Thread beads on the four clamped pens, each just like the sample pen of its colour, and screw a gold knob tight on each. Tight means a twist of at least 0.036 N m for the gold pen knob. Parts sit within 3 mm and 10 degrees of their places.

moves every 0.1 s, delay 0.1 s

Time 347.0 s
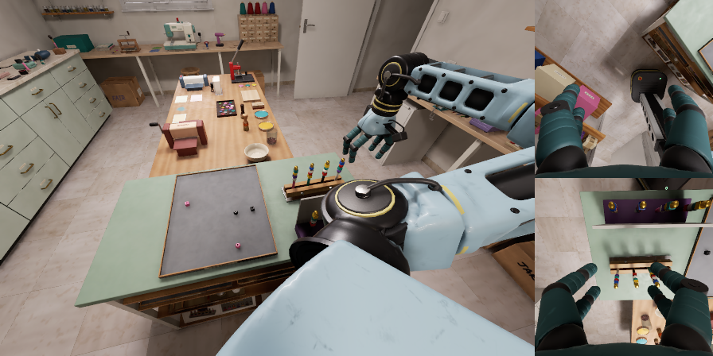C546 R570590361499600504402500480069t518457631i519542631m481543631r481457631e595533286 L381566215500600500558500581112t519566631i519434631m481434631r481566631e404539148 E446546

done
